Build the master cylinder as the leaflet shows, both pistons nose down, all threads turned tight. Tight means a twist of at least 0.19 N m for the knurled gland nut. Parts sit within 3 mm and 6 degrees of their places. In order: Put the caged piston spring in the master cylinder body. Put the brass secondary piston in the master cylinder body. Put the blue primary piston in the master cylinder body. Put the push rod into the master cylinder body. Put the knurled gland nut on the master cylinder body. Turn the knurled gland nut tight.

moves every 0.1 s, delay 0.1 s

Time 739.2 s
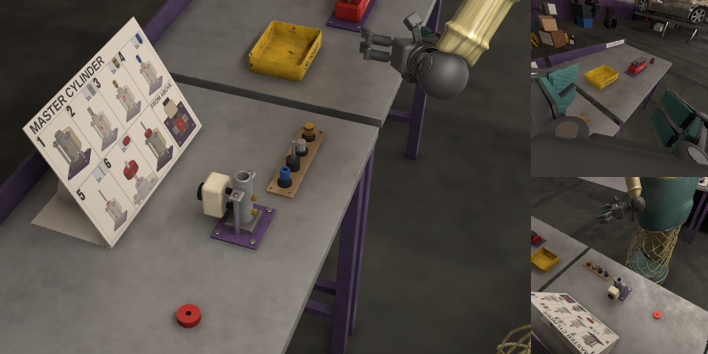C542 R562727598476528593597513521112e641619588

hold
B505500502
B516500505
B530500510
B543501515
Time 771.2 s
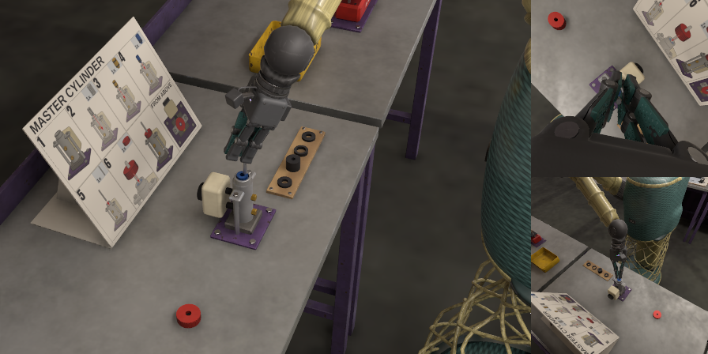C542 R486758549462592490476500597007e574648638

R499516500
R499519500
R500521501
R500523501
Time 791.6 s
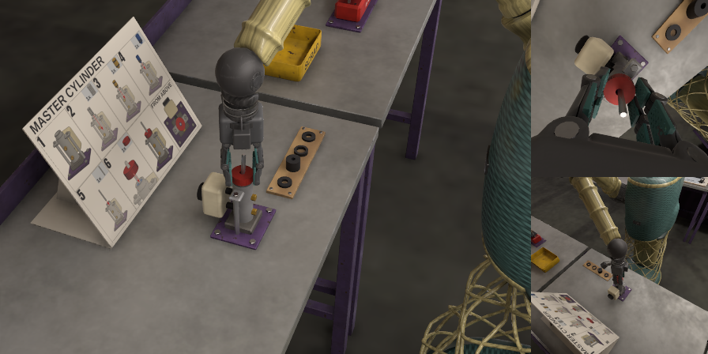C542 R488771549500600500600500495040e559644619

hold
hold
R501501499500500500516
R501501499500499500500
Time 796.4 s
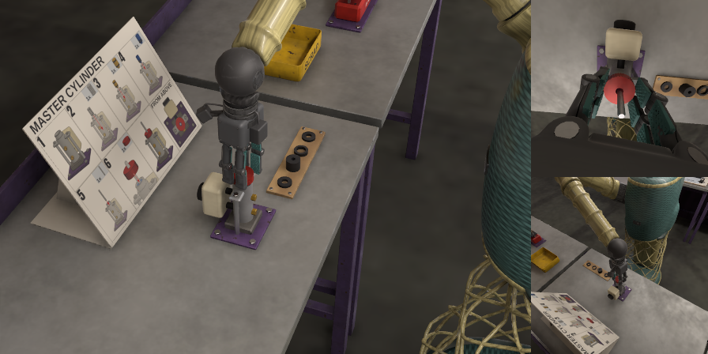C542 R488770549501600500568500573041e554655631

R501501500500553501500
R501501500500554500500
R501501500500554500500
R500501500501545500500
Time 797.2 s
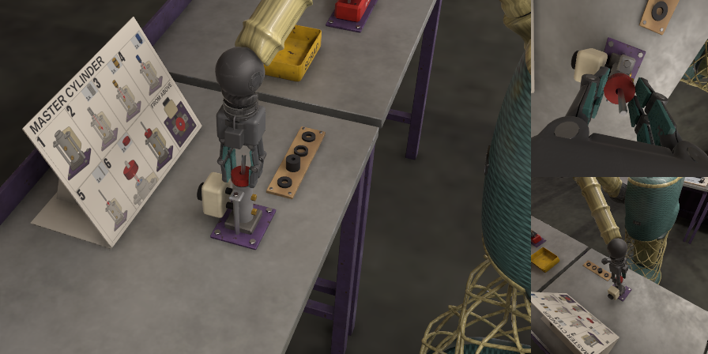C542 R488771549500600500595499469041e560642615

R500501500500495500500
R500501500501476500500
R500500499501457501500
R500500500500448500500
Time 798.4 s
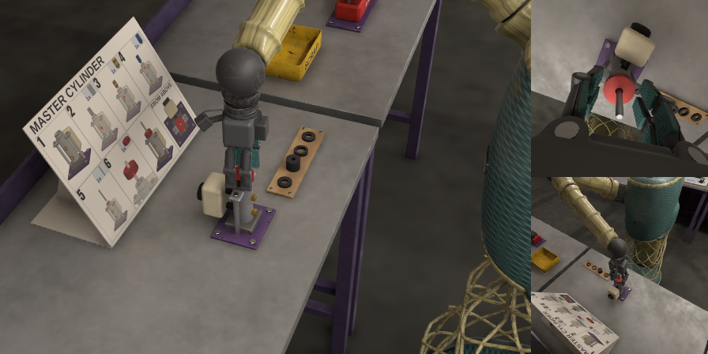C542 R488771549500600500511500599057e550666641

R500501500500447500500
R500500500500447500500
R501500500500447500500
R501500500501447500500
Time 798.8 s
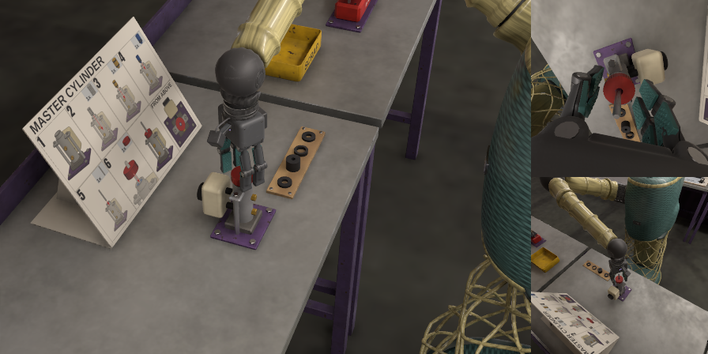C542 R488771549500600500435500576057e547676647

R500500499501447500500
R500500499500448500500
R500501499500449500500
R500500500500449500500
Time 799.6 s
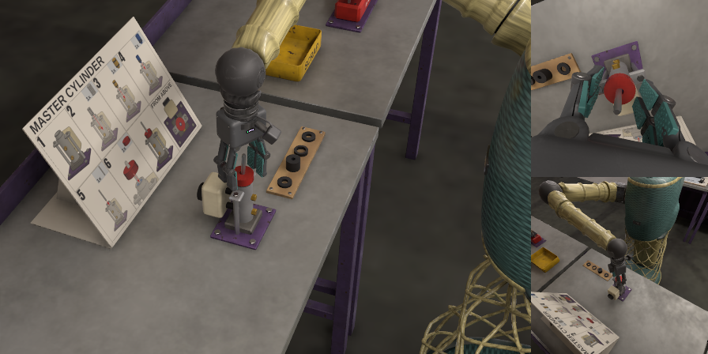C542 R488771549500600500432500426057e543693654

R500501500501486500500
R500500500501512500500
R500500500500536500500
R500500500500548500500
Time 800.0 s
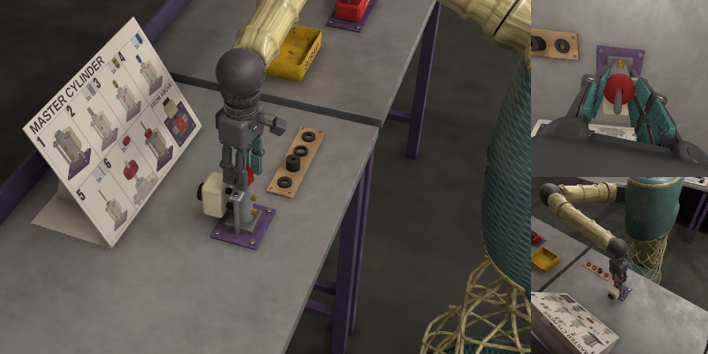C542 R488771549500600500437500423041e543691654

R500500500500551500500
R500500500500552500500
R500500500500551500500
R500500500500551500500
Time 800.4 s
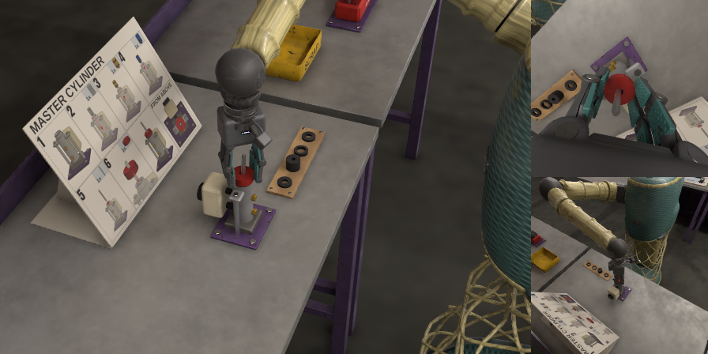C542 R488771549500600500401500489041e545684651

R501500500500551500500
R501500500500551500500
R501500500500552500500
R501500500500554500500e505483492
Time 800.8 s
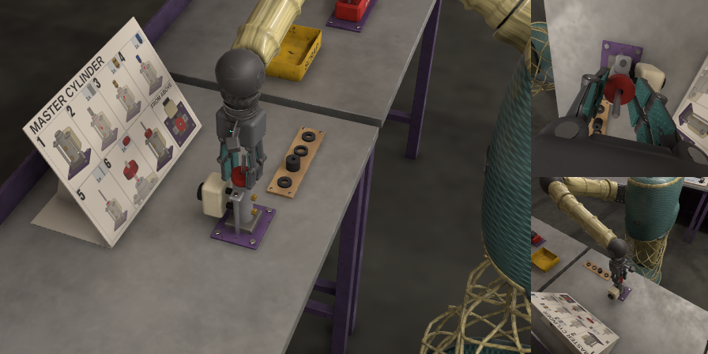C542 R488771549500600500422500563041e547675647

R501500500500554500500
R501500500499553500500
R501500500499553500500
R501500500500554500500
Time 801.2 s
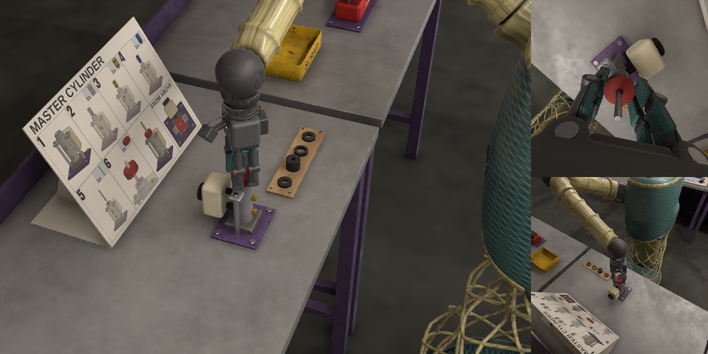C542 R488771549500600500493500600041e549667642

R501500500500554500500
R501500500500553500500
R501500500500553500500
R501500500500554500500
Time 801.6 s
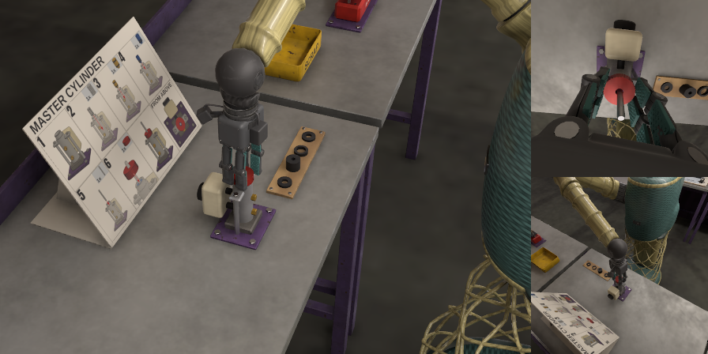C542 R488771549500600500568500573041e553656633

R501500500500554500500e511474472
R501500499500553500500
R500500499500553500500
R500500500500545500500
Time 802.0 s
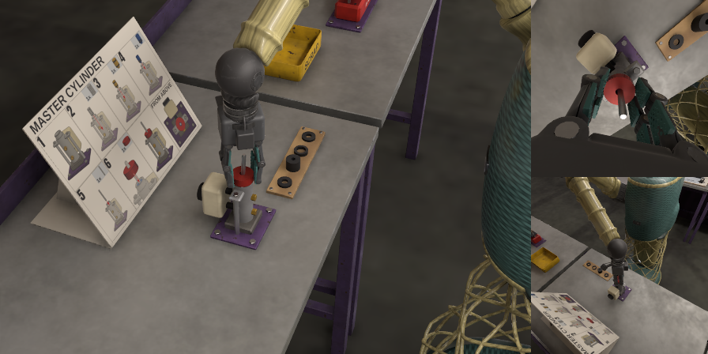C542 R488771549500600500599500510041e557648624

R500500500500524500500
hold
hold
R500500500500499500515
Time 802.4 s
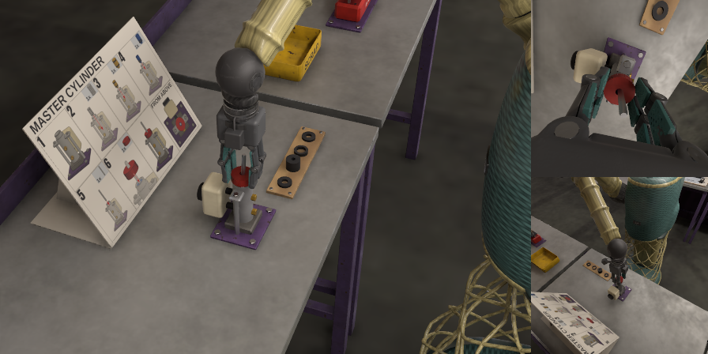C542 R488771549500600500595500469041e559643617

R500500500500495500500
R500500500500477500500
R500500500501457500500
R500500500501448500500
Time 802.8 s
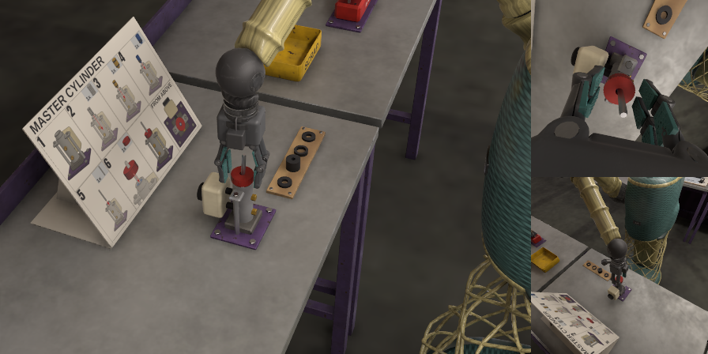C542 R488771549500600500600500493056e557647623

R500500500500447500500
R500500499500447500500
R501500500500447500500e491523523
R500501500500447500500
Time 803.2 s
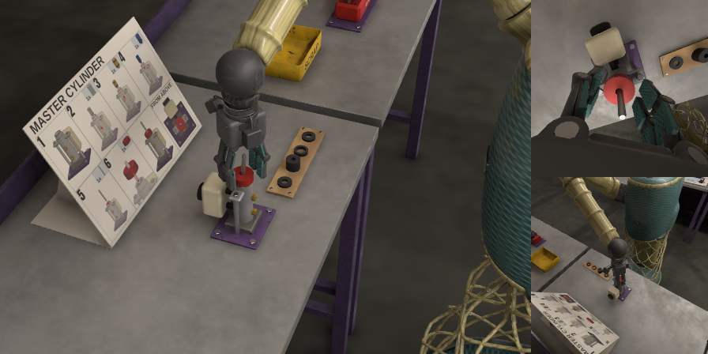C542 R488771549500600500580500560056e553656632

R500500499500447500500
R500500499500447500500
R500500500500447500500
R500500500500447500500
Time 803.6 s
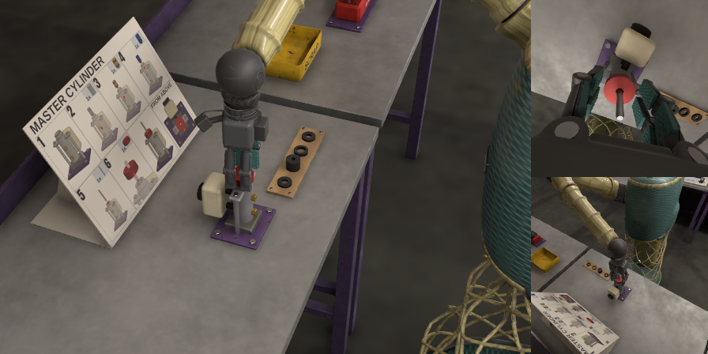C542 R488771549500600500501500600056e549669643

R500500500500447500500
R501501499500447500500
R501501499500447500500
R500500500500448500500
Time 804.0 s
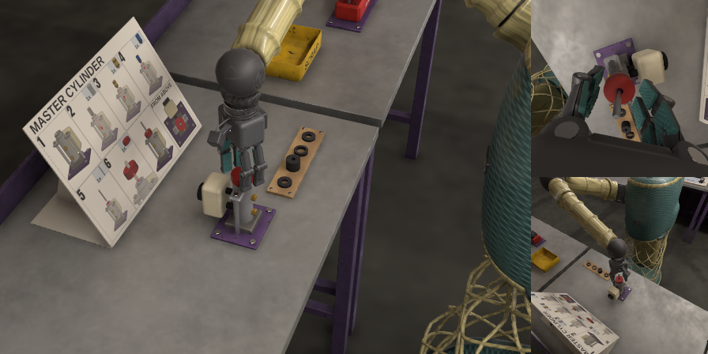C542 R488771549500600500428500569056e546679649

R500500500500449500500
R500500499500449500500
R500500500501449500500
R500500500501450500500
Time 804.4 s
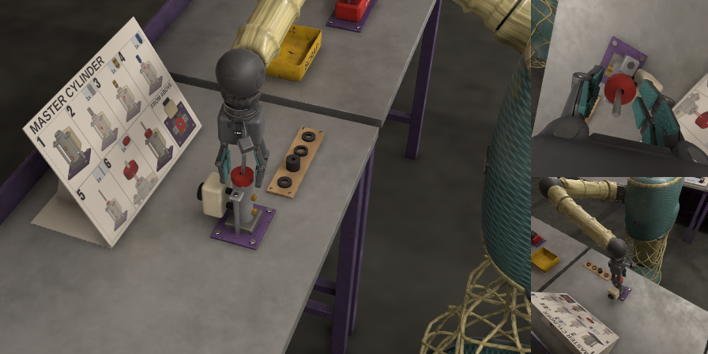C542 R488771549500600500400500497056e544686652

R500500499500450500500
R500500500500449500500
R500500500500449500475
R500500499500463500500
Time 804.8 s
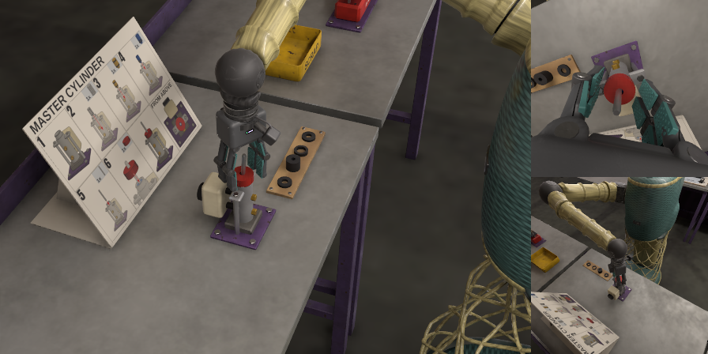C542 R488771549500600500431500428055e543693654

R501500499500483500500
R501500500500509500500
R501500500500534500500
R501500500500548500500
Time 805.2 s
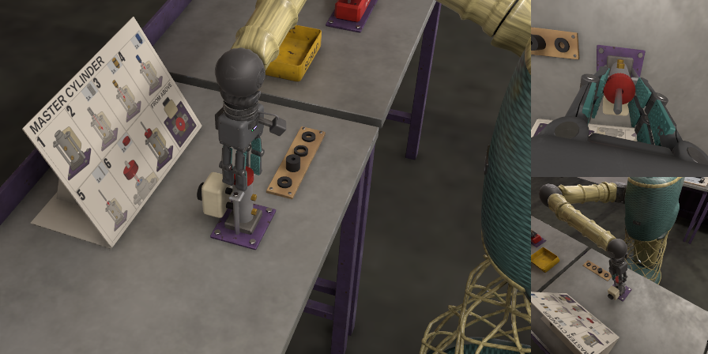C542 R488771549500600500438500421042e543692654

R501500500500552500500
R500500500500552500500
R500500500500552500500e503487495
R500500500500552500500
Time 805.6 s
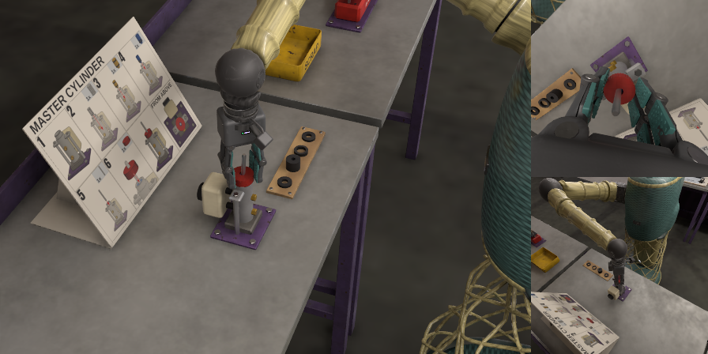C542 R488771549500600500401500487042e544685651

R500500500500551500500
R500500500500551500500
R500500500500552500500
R500500500500553500500
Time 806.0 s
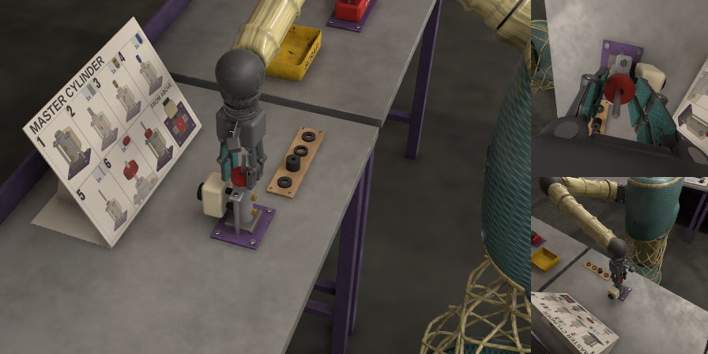C542 R488771549500600500415500553042e546680649

R500500500500554500500
R500500500500554500500
R500500500500553500500
R500500500500553500500
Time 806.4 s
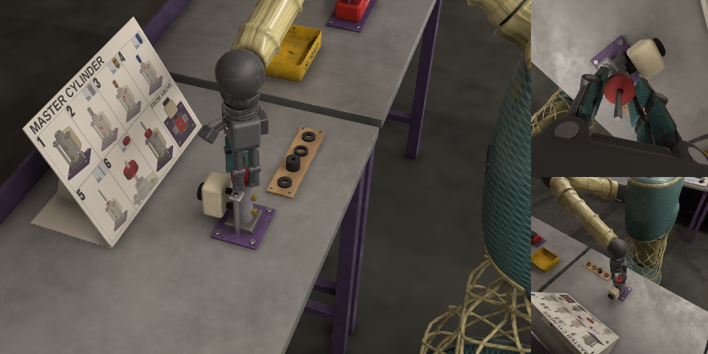C542 R488771549500600500481500598042e548670644

R500500500500554500500
R500500500500554501500
R500500500500553501500
R500500500500553501500
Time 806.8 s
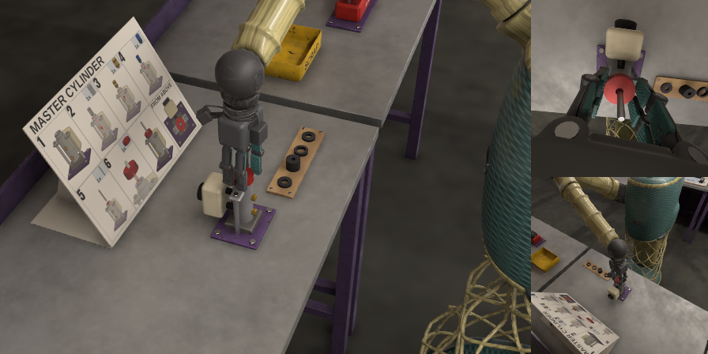C542 R488771549501600500567499574042e553657634

R500500500500553501500
R500501500500554501500
R500501500500554501500
R500500500500547501500
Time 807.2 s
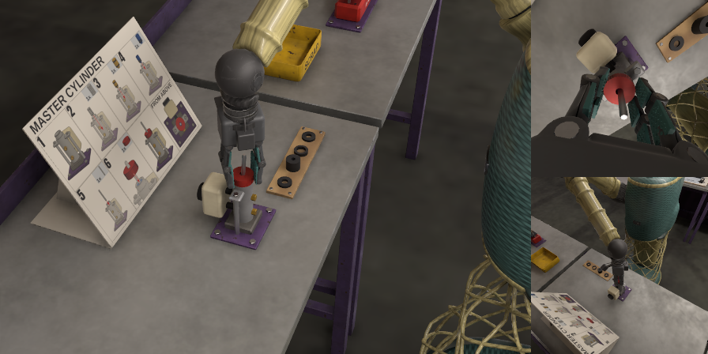C542 R488771549501600500600499504042e557648623

R500500499500532501500
R500500500
hold
hold
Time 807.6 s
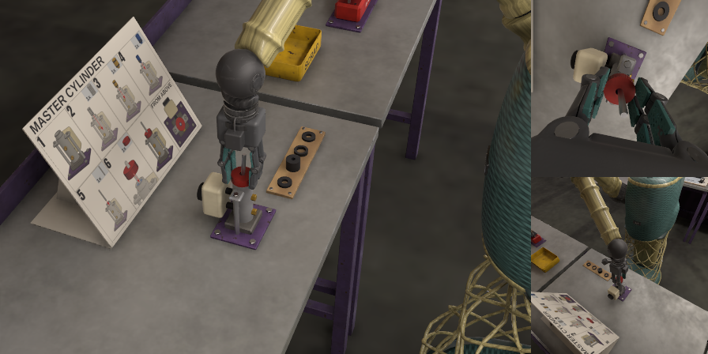C542 R488771549500600500595500470041e559644618

R500500500500501500516
hold
hold
hold
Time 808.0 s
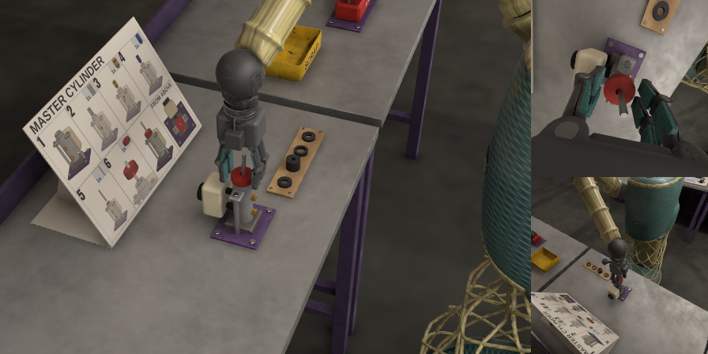C542 R488771549500600500595500469057e559644618

R500498499
R500491500500498500500
R501482500500495500500
R501471500500492500500
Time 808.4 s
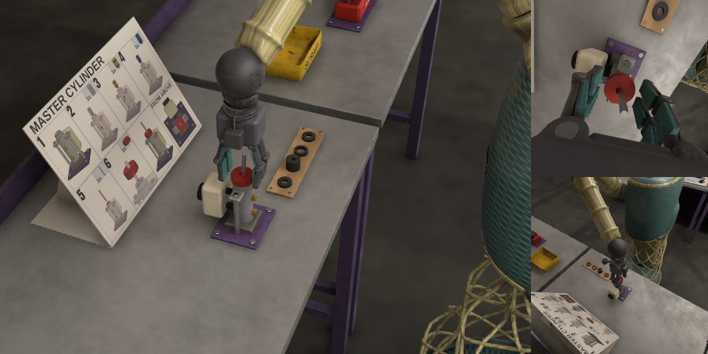C542 R488770549500600500595500470057e559644618

R504463501500489500522
R514461504500488500500
R524463506500489500540
R528466507500491500528
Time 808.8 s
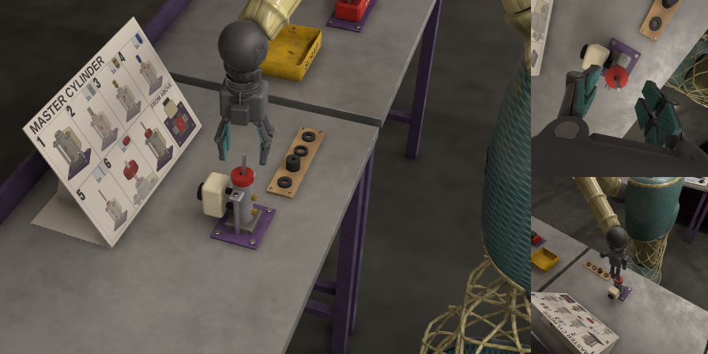C542 R492753550500600500599500487087e569637627

R526472506500492499515
R518481504500494499500
R511489503
R505495501500499499500
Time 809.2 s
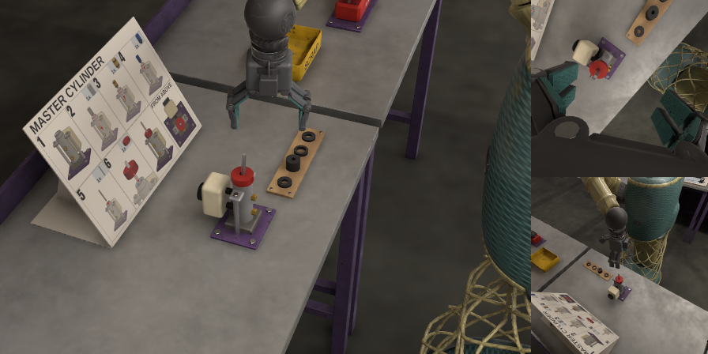C542 R502742553500600500600500497112e577633633

hold
hold
hold
hold
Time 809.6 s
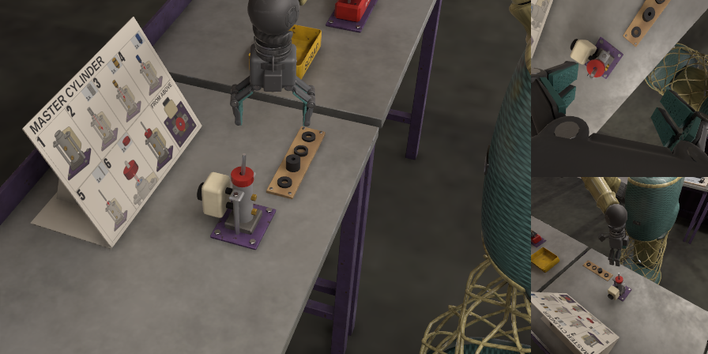C542 R502741553500600500600500498112e577633633

hold
hold
hold
hold
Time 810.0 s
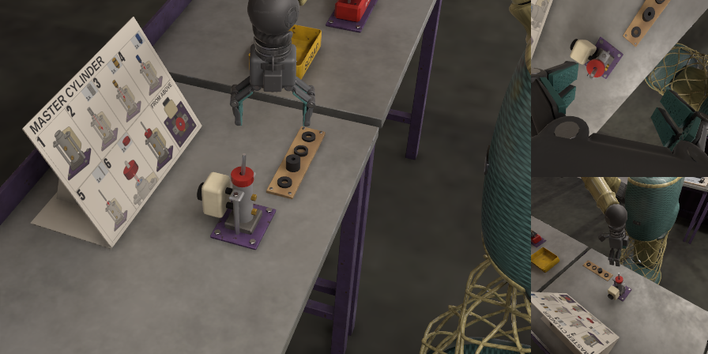C542 R502741553501600500600499498112e577633633

hold
hold
hold
hold
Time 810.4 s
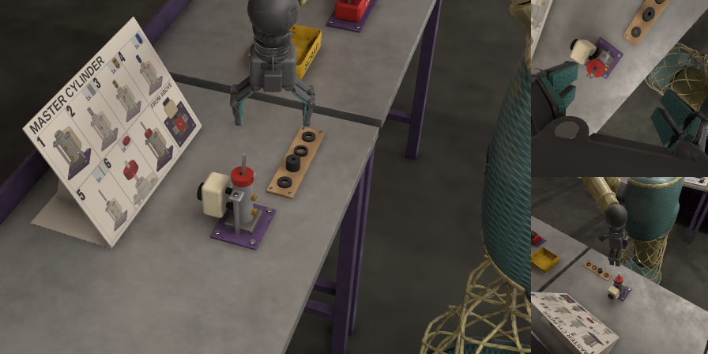C542 R502741553501600500600499498112e577633633

done
